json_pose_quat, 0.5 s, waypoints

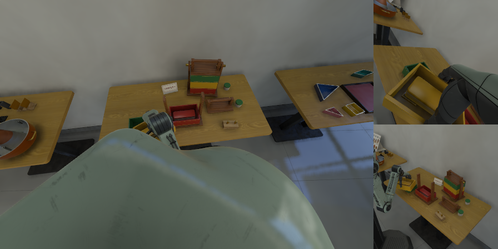R 176 386 918, 0 1 -100, 22 98 1, 115, tips 19 -15 146, 28 131 146, 6 129 149, -16 129 144. Head 43 63. Camera 77 43 1550, 34 31 -89, 68 -73 0
{"arm": {"position": [0.176, 0.386, 0.918], "rotation": [0.001, 0.108, 0.994, 0.004], "gripper": 0.115, "thumb": [0.019, -0.015, 0.146], "index": [0.028, 0.131, 0.146], "middle": [0.006, 0.129, 0.149], "ring": [-0.016, 0.129, 0.144]}, "head": [0.749, 1.091]}

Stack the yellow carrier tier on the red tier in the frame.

{"arm": {"position": [0.278, 0.325, 0.912], "rotation": [0.004, 0.260, 0.966, 0.001], "gripper": 0.111, "thumb": [0.014, 0.005, 0.148], "index": [0.026, 0.112, 0.151], "middle": [0.006, 0.113, 0.151], "ring": [-0.015, 0.117, 0.148]}}
